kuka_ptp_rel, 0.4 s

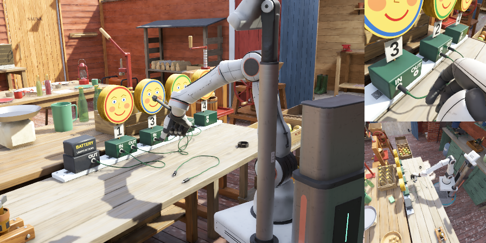R joints -17 6 113 -61 38 105, 683 119 81, 36 29 -89, 63 -78 0, 20, tips 24 37 155, 24 96 156, 9 62 105, -14 58 92, -31 56 84. Torso joints 353. Base. Camera -825 866 609, 84 -47 -26, -50 -87 -3

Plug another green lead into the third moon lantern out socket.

PTP_REL {A1 3.84, A2 -9.26, A3 9.41, A4 21.18, A5 -13.93, A6 -25.90}
GRIP(20.8)
SET_ring({ring_x 0.0, ring_y -1.1, ring_z 1.8})
SET_little({little_x 1.0, little_y -0.3, little_z 0.3})
